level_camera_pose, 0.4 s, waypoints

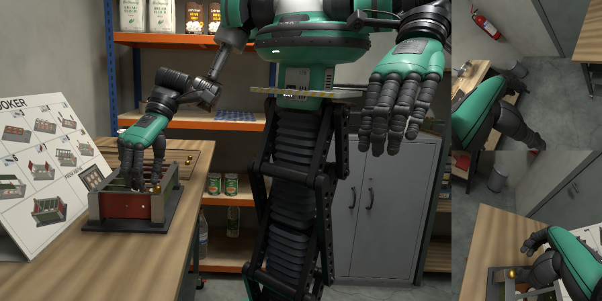R -152 215 589, -1 100 0, -48 -1 -88, 28, tips 15 25 125, 24 68 126, 6 68 126, -10 41 66, -21 39 60. L 219 78 418, 1 100 0, 66 0 75, 96, tips 15 12 123, 21 -106 124, 4 -106 125, -13 -107 122, -28 -104 102. Base. Camera 1191, 1 24 97, 100 -3 0
R462554397499600500452499412028t500500500i500500500m500500500r500500500l500500500 L555519355501600500566500575096t500500500i500500500m500500500r500500500l500500500 B500500500

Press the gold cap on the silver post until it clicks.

R462557397500600499452499412029m500501500 L555520354500600500566500576096
